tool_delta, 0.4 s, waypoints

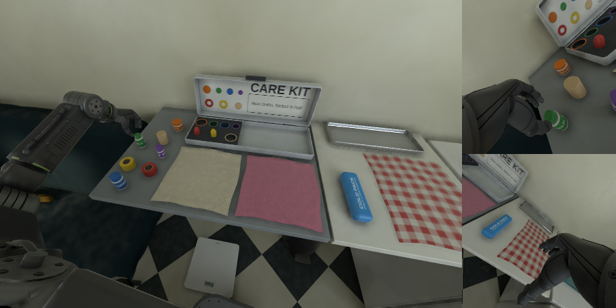R 505 290 85, 0 100 0, 28 0 96, 81, tips 13 -10 103, 18 89 104, 3 90 105, -11 90 102, -24 88 86. L -369 427 542, 2 100 7, -18 7 -98, 34, tips 13 -16 105, 20 -63 105, 5 -63 105, -9 -34 56, -18 -33 50. Base. Head 16 46. Camera 511, 0 72 69, 100 0 0

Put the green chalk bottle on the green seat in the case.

R499500500 L500502515500500500495t500496500i500502500m500503500r500500500l500500500 B500500500 E499500
